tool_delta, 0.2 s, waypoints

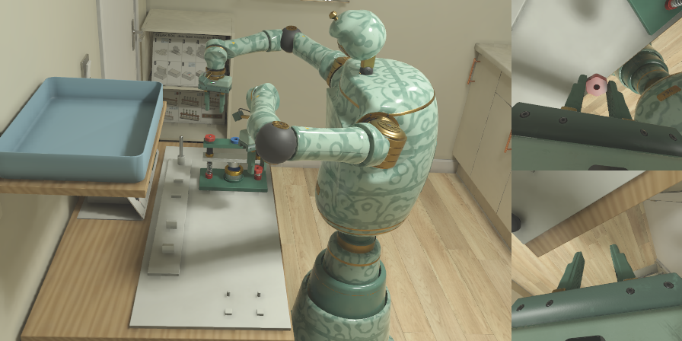R -94 822 1873, 1 100 1, -98 0 21, 42. L 57 786 1389, -1 100 -1, 81 1 58, 32. Base. Camera 964, 3 50 87, 100 -7 0

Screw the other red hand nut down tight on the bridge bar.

R500500500 L541531478499500459489 B500500500
